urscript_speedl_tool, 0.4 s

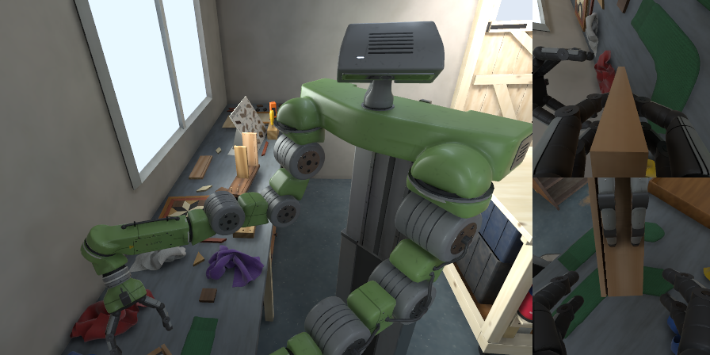R -334 717 457, 34 82 -45, -80 1 -60, 104, tips 18 -60 146, 18 60 147, -18 60 147, -18 -60 147. L -285 736 383, -51 56 66, 35 83 -44, 7, tips 18 10 145, 18 -12 146, -18 -12 146, -18 11 146. Base. Camera 1729, -2 51 86, 100 5 0

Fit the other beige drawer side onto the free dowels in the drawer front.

speedl(in_tool([-0.001, 0.000, -0.008, 0.00, 0.00, 0.00]), a=5) # right
rq_move(44) # right
set_thumb([0.000, 0.000, 0.000]) # right
set_index([0.000, 0.000, 0.000]) # right
set_middle([0.000, 0.000, 0.000]) # right
set_ring([0.000, 0.000, 0.000]) # right
speedl(in_tool([0.000, 0.000, 0.000, 0.00, 0.00, 0.00]), a=5) # left
rq_move(255) # left
set_thumb([0.000, 0.000, 0.000]) # left
set_index([0.000, 0.000, 0.000]) # left
set_middle([0.000, 0.000, 0.000]) # left
set_ring([0.000, 0.000, 0.000]) # left
set_base([0.000, 0.000, 0.000])
